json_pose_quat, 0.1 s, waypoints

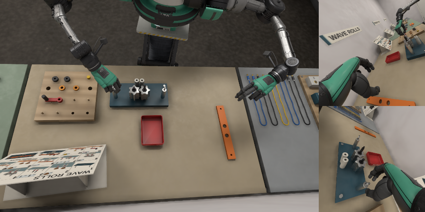R 418 -193 139, 0 1 -100, 46 89 1, 30, tips 15 24 124, 24 70 126, 6 69 126, -10 41 66, -21 39 59. L 403 401 215, 32 -38 -87, -55 67 -50, 53, tips 15 -13 124, 24 -81 126, 7 -80 126, -10 -40 66, -22 -39 60. Base. Camera 830 12 924, -41 3 -91, -13 99 9
{"right": {"position": [0.418, -0.193, 0.139], "rotation": [0.001, -0.238, -0.971, -0.004], "gripper": 0.030, "thumb": [0.015, 0.024, 0.124], "index": [0.024, 0.070, 0.126], "middle": [0.006, 0.069, 0.126], "ring": [-0.010, 0.041, 0.066], "little": [-0.021, 0.039, 0.059]}, "left": {"position": [0.403, 0.401, 0.215], "rotation": [0.089, -0.325, 0.910, -0.241], "gripper": 0.053, "thumb": [0.015, -0.013, 0.124], "index": [0.024, -0.081, 0.126], "middle": [0.007, -0.080, 0.126], "ring": [-0.010, -0.040, 0.066], "little": [-0.022, -0.039, 0.060]}, "base": [0.000, 0.000, 0.000]}

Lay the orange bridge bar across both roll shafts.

{"right": {"position": [0.416, -0.201, 0.139], "rotation": [0.001, -0.237, -0.972, 0.002], "gripper": 0.031, "ring": [-0.010, 0.041, 0.065], "little": [-0.020, 0.038, 0.059]}, "left": {"position": [0.403, 0.400, 0.216], "gripper": 0.054}, "base": [0.003, 0.007, 0.000]}
